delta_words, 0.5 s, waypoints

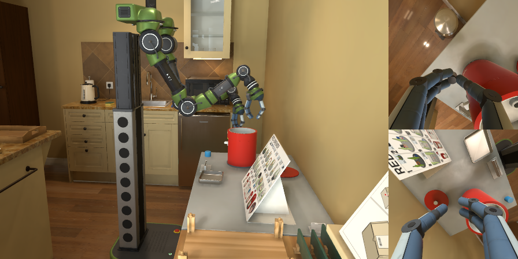R 321 323 1697, 1 100 0, -84 1 54, 20, tips 0 -19 146, 12 18 147, -12 18 147. L 285 462 2046, 1 100 0, 53 0 -85, 6, tips 0 13 144, 12 -9 146, -12 -11 146. Base. Camera 656, 0 23 97, 100 -1 0

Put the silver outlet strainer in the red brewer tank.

R right 0 tipaway 0 close 1t500501500i500500500m500500500 L right 20 up 74 near 103 cw 19 close 6t500492497i500506497m500509496 B500500500
